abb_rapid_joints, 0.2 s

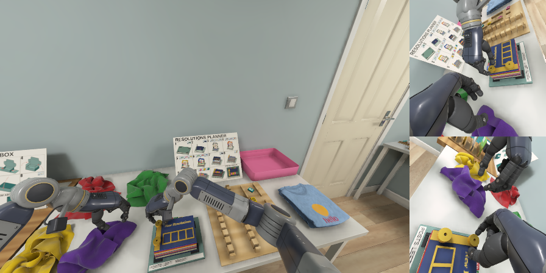R joints 12 65 -66 79 67 -70 -12, 504 82 93, 0 0 -100, 35 94 0, 16, tips 16 26 124, 15 70 125, 7 44 64, -10 43 57, -22 41 52. L joints 59 71 -66 94 90 -82 -31, 491 219 154, 0 0 -100, -50 87 0, 34, tips 15 -22 124, 24 -71 126, 6 -71 125, -10 -40 66, -21 -39 60. Torso joints 479. Base. Head -12 24. Camera 124 -18 615, 89 -19 -41, -21 -98 0
T_ROB_R: MoveAbsJ [11.6,65.1,-66.1,79.4,67.4,-69.9,-12.1], vmax, fine, tool0;
T_ROB_R: g_MoveTo 15.7;
T_ROB_R: Set_thumb [15.5,26.2,124.4];
T_ROB_R: Set_index [15.0,69.7,125.5];
T_ROB_R: Set_middle [6.9,44.2,64.1];
T_ROB_R: Set_ring [-9.7,42.5,57.4];
T_ROB_R: Set_little [-21.5,40.7,52.2];
T_ROB_L: MoveAbsJ [59.1,70.9,-65.6,93.7,90.1,-82.4,-30.8], vmax, fine, tool0;
T_ROB_L: g_MoveTo 34.1;
T_ROB_L: Set_thumb [14.6,-22.2,124.2];
T_ROB_L: Set_index [24.0,-71.3,125.5];
T_ROB_L: Set_middle [6.1,-71.3,125.4];
T_ROB_L: Set_ring [-9.6,-40.1,66.2];
T_ROB_L: Set_little [-21.1,-38.9,59.9];
Set_torso [479.4];
Set_base [0.0,0.0,0.0];
Set_head [-12.0,24.0];

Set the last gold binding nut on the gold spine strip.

T_ROB_R: MoveAbsJ [13.4,65.0,-64.7,80.9,69.5,-70.6,-14.6], vmax, fine, tool0;
T_ROB_R: g_MoveTo 17.4;
T_ROB_R: Set_thumb [15.0,27.2,124.4];
T_ROB_R: Set_index [15.0,68.3,125.5];
T_ROB_R: Set_middle [6.4,43.7,69.1];
T_ROB_R: Set_ring [-9.8,41.6,61.9];
T_ROB_R: Set_little [-21.4,39.7,55.6];
T_ROB_L: MoveAbsJ [59.1,70.8,-65.7,93.9,89.9,-82.2,-30.5], vmax, fine, tool0;
T_ROB_L: g_MoveTo 33.9;
T_ROB_L: Set_thumb [14.7,-22.3,124.2];
T_ROB_L: Set_index [23.9,-70.9,125.5];
T_ROB_L: Set_middle [6.1,-71.4,125.3];
T_ROB_L: Set_ring [-9.6,-40.1,66.3];
T_ROB_L: Set_little [-20.8,-38.9,59.9];
